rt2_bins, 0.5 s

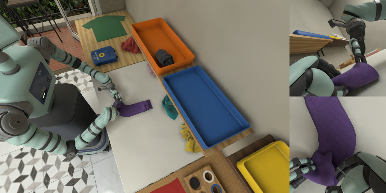R 416 -27 823, -33 81 -47, 43 -32 -85, 22, tips 12 22 104, 18 57 105, 3 57 105. L 443 30 803, 22 -72 -65, -59 44 -68, 7, tips 12 -28 105, 18 -48 105, 3 -48 105. Base. Camera 586 -464 1696, 6 50 -86, 100 -10 1

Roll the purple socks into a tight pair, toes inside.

0 123 109 137 99 88 132 149 128 126 128 128 130 128 128 131 128 130 126 131 154 165 128 241 128 128 128 128 128 128 128 128 128 128 128 128
